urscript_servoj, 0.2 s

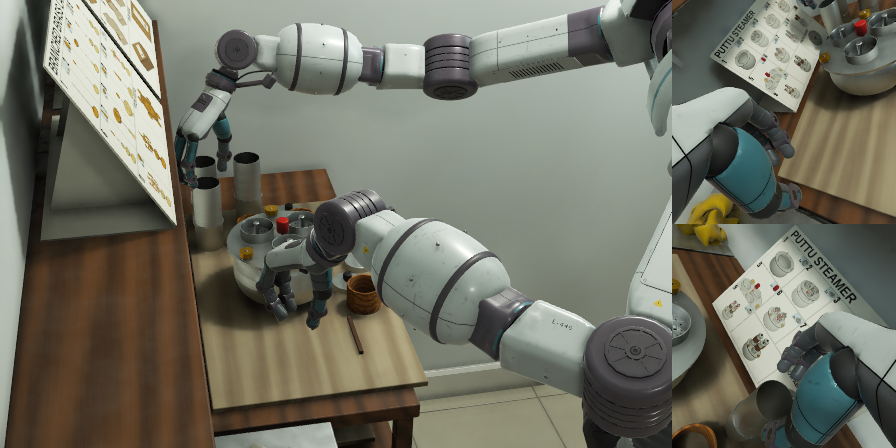R joints 75 22 -41 52 70 -71 -41, 924 -174 190, 0 0 -100, 59 81 0, 66, tips 21 15 153, 33 101 155, 9 101 154. L joints 54 63 -44 111 65 -61 11, 660 304 205, 0 0 -100, -87 49 0, 33, tips 22 -31 153, 34 -84 155, 9 -84 154. Torso joints 540. Base. Camera 452 1608 1174, 10 -85 -52, -99 -12 1
servoj([1.3165, 0.3753, -0.7104, 0.9000, 1.2139, -1.2386, -0.7169]) # right
rq_move(114) # right
set_thumb([0.021, 0.015, 0.153]) # right
set_index([0.033, 0.101, 0.155]) # right
set_middle([0.009, 0.101, 0.154]) # right
servoj([0.9393, 1.0949, -0.7674, 1.9384, 1.1259, -1.0576, 0.1839]) # left
rq_move(185) # left
set_thumb([0.022, -0.031, 0.153]) # left
set_index([0.034, -0.084, 0.155]) # left
set_middle([0.009, -0.084, 0.154]) # left
set_torso([0.540])
set_base([0.000, 0.000, 0.0000])

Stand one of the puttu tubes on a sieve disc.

servoj([1.3171, 0.3745, -0.7107, 0.8976, 1.2125, -1.2364, -0.7195]) # right
set_thumb([0.022, 0.014, 0.153]) # right
set_index([0.033, 0.100, 0.155]) # right
set_index([0.034, -0.085, 0.155]) # left
set_middle([0.009, -0.084, 0.155]) # left
set_base([0.000, 0.000, -0.0001])
